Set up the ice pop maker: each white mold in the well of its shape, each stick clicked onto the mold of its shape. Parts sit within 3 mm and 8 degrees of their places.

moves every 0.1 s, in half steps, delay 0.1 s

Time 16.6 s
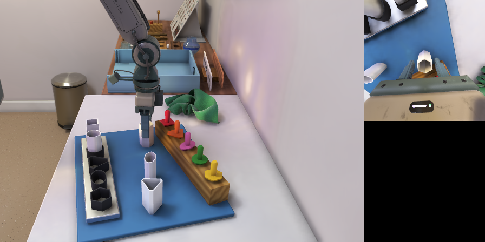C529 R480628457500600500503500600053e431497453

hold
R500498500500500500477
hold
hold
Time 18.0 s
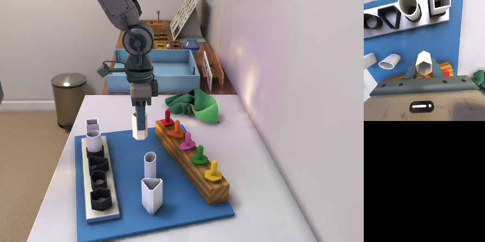C529 R476614441500600500477500597035e425484438

R471496404500470500500
R471498404500470500500
R471500404500470500500
R471500404500470500500
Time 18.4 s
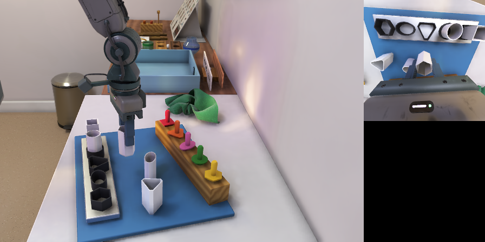C529 R470614423500600500457500591035e424481427

R471500404500470500500
R473502404500470500500
R473502406500472500500
R476504420500476500500
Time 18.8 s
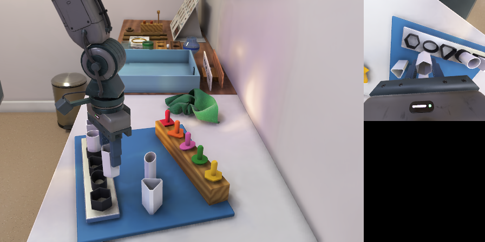C529 R463614399500600500436500577035e421479407

R482504439500480500500
R489504467
R497502490500496500500
hold
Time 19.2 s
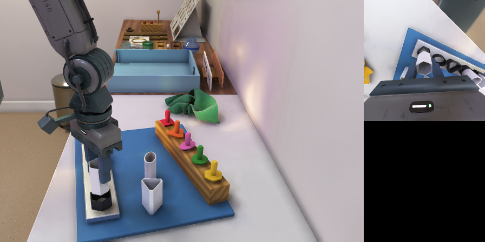C529 R460615391500600500429500571035e420479401

hold
R502510498
R502524496
R502534496
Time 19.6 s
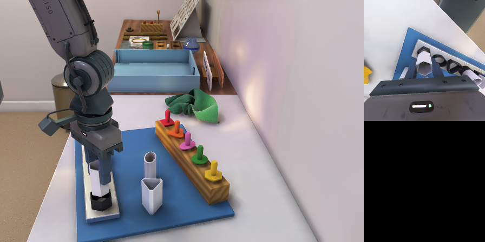C529 R461618390500600500429500571035e421481400

R500536500
R502532500
R500526500
hold
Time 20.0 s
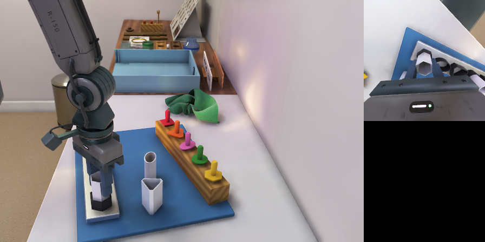C529 R461625390500600500429500571035e426486399

R500504500
hold
hold
R500500500
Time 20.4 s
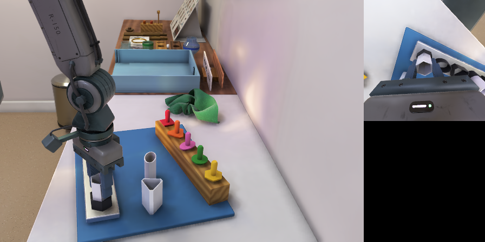C529 R461625390500600500429500571035e426486399

hold
hold
hold
R500500500500500500514
hold
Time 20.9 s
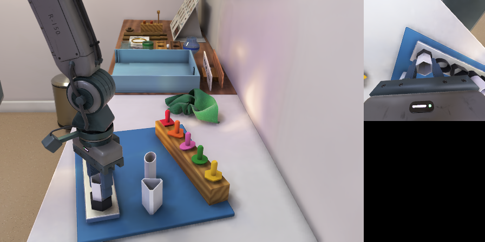C529 R461625390500600500429500571035e426486399

hold
hold
R500492500
R500470500
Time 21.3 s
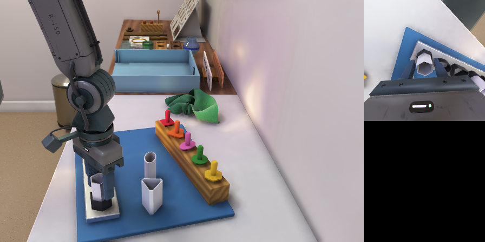C529 R461624390500600500429500571049e426485399

R502444500500498500500
R506422499500492500500
R520418500500488500500
R546436502500484500500
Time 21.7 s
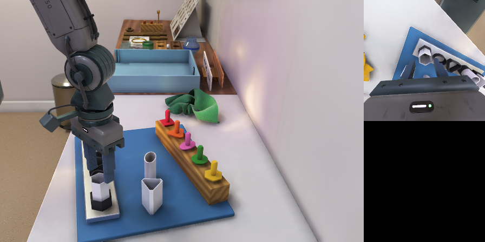C529 R463609390500600500426500567049e416477401

R573464505500484502509
R589486508500484502500
R589508508500484500500
R575538507500484498500
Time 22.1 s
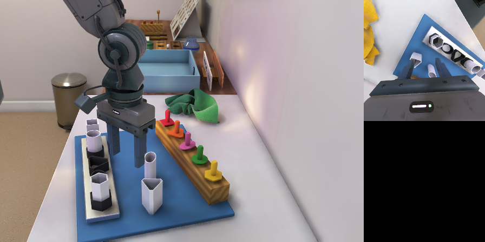C529 R478604391500600500419500559058e419479402

R555558505500486500500
R528562503500488500500
R508548501500492498500
R500524500
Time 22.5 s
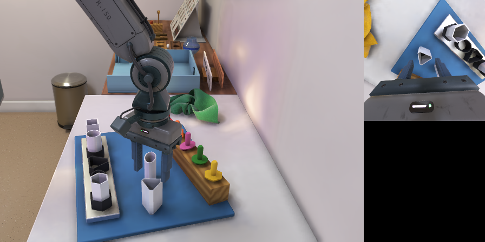C529 R488617392499600500413499550058e431491400

hold
hold
R498522500
R496546500
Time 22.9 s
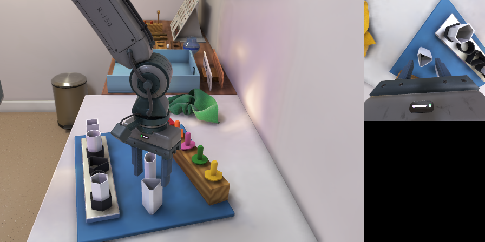C529 R488619392500600500413500550058e432493399

R498554500
R500546502
R500528502
hold
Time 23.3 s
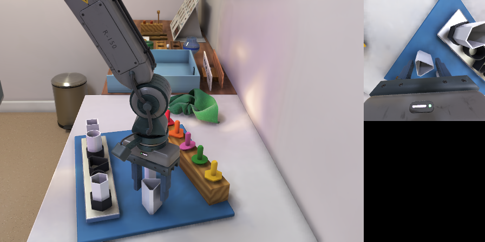C529 R487629393500600500413500550058e437499399

hold
R500498500500498500477
R500500500
hold
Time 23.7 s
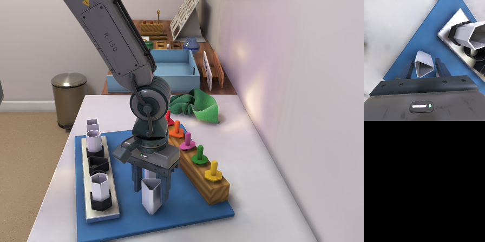C529 R487629392500600500413500549058e437499399

hold
hold
hold
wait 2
R500474500500504500500
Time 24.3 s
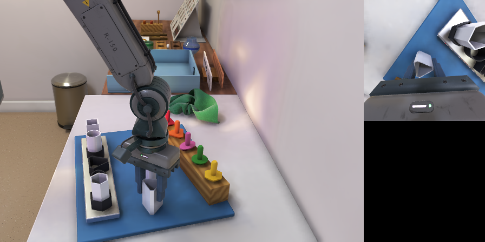C529 R487629392500600500413500549039e437499399

R494448505500506500500
R474438521500510500500
R451446539500512500500
R436462550500514500500
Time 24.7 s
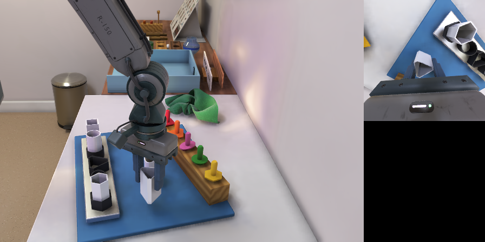C529 R484619395500600500416500554039e429488403

R429478557500514502500
R425490559500514502500
R425496559500514500500
R425500559500514500500
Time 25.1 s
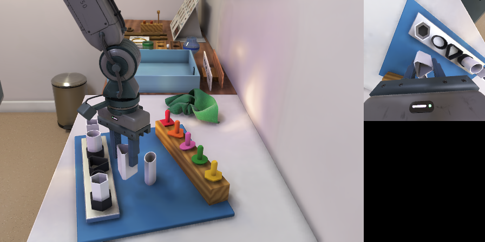C529 R470615406500600500421500561039e424481409

R427502559500514502500
R438504550500512502500
R453504537500508500500
R474504521
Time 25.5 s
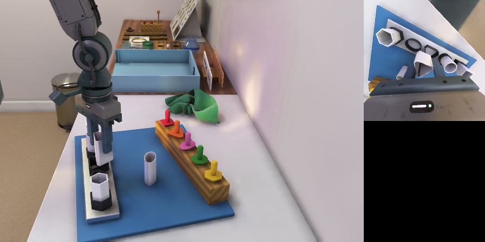C529 R454615420500600500428500570039e418476420

hold
hold
hold
R500512500
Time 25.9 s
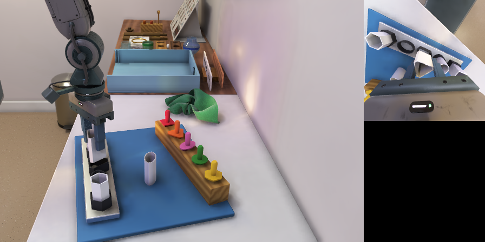C529 R452615421500600500429500570039e418476420

R500524500
R500534500
R500536500
R500530500
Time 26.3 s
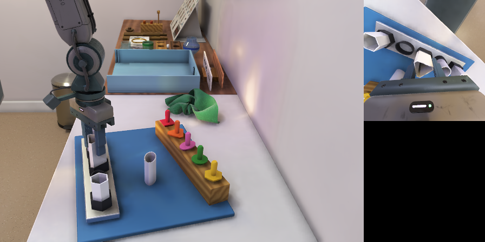C529 R452621422500600500429500570040e424480420

R500524498500502500500
R500512498
R502504498
hold
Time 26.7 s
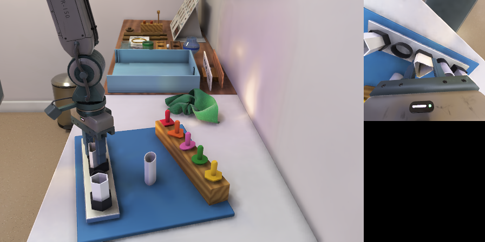C529 R452625421500600500429500571039e426482420

hold
R500500500
hold
hold
hold
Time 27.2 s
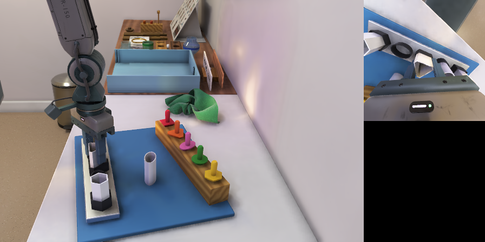C529 R452625422500600500429500571039e426482420

R500500500500500500515
hold
hold
hold
R500488500
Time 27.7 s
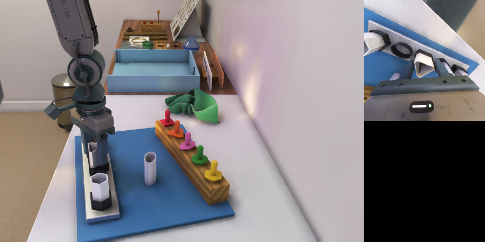C529 R452625421500600500429500571054e426482420

R502458498500498500500
R504428498500492500500
R506406497500478500500
R526412496500466500492
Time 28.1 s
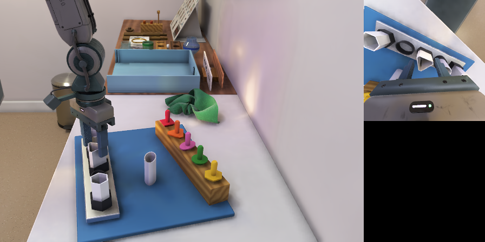C529 R452614421500600500426500567054e415473419

R567448490500462500500
R601484487500462502500
R613500485500460502500
R605510484502460500500
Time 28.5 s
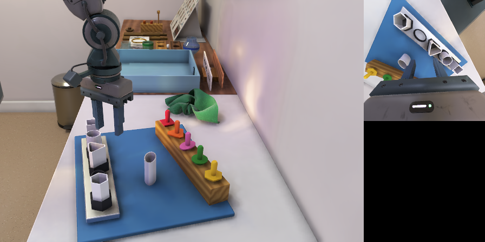C529 R468604419499600500410499544046e418476414

R591528485502462498500
R571548489500464498500
R538562496500468498500
R510558499500478498500
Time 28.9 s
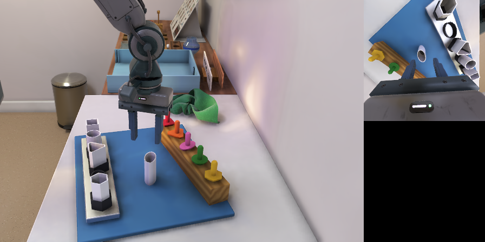C529 R486611416499600500401499517046e430488409

R500532500500490498500
hold
R498500500500500500500
hold
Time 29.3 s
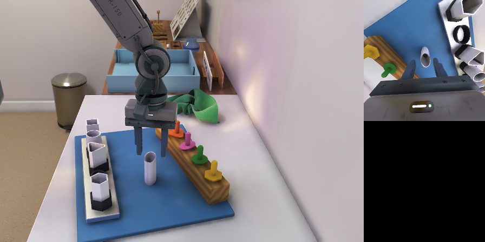C529 R486617416500600500400500509046e432490409

R500508500
R498528502500498500500
R496546502500496500500
R498552500
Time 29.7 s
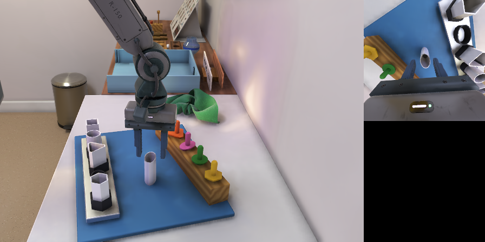C529 R486620416500600500400500509046e433492409

R500542500
R500522500
R498506500
hold
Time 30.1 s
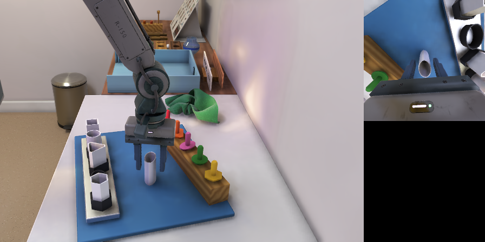C529 R486629416500600500400500508046e438497409

R500500500500500500476
hold
hold
hold
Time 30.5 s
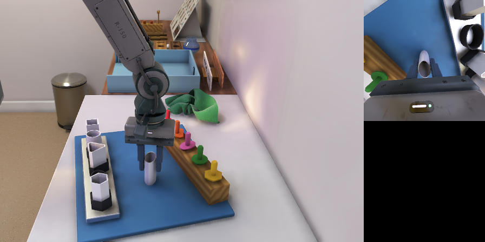C529 R486629416500600500400500508028e438497409

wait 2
R498466500500494500500
R490436497500486500500
R458432484500478500500
R425448471500474500500
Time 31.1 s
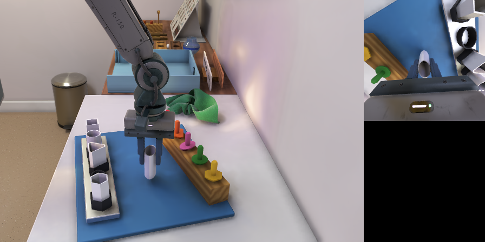C529 R484620416500600500400500501028e431489407

R404468465502472500500
R400488463502474500500
R410502466500476502500
R429506474500480502500
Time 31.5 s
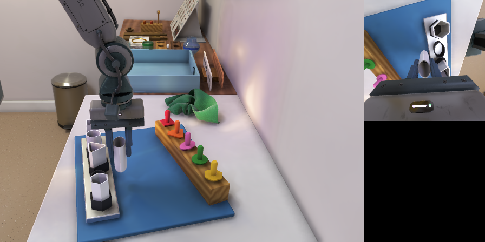C529 R464615408501600501402501481028e420479401

R460504486
R487502495
hold
hold
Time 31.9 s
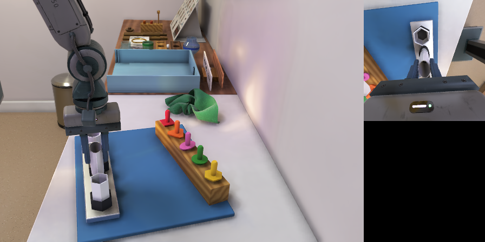C529 R456616406500600501403500474028e418478399

R500512498
R500524496
R502534498
R502534500
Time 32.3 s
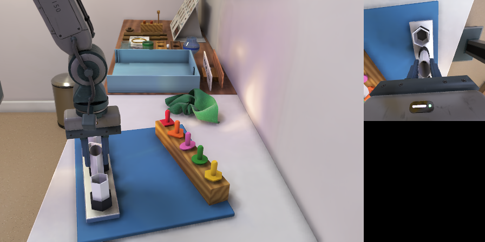C529 R456619405500600501403500474028e421481399

R500530500
R500524500
R500512500
R500504500
